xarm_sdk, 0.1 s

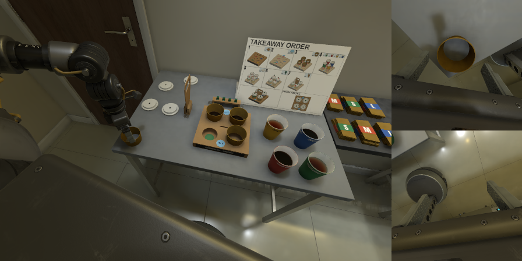R 338 -506 1060, 0 0 -100, 0 -100 0, 110. L 369 429 873, 0 0 -100, -61 -79 0, 100. Base. Head 23 53. Camera 118 28 1377, 56 24 -79, 39 -92 0
right.set_servo_cartesian([338.2, -505.7, 1060.4, -180.0, 0.0, 0.0])
right.set_gripper_position(850)
left.set_servo_cartesian([369.3, 429.2, 873.3, -179.9, 0.1, -37.5])
left.set_gripper_position(776)
base.move(0.0, 0.0, 0.0)
head.move(22.9, 52.7)

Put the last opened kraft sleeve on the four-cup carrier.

right.set_servo_cartesian([338.5, -505.5, 1060.4, -180.0, 0.0, 0.0])
left.set_servo_cartesian([370.3, 429.6, 849.2, -179.9, 0.1, -37.4])
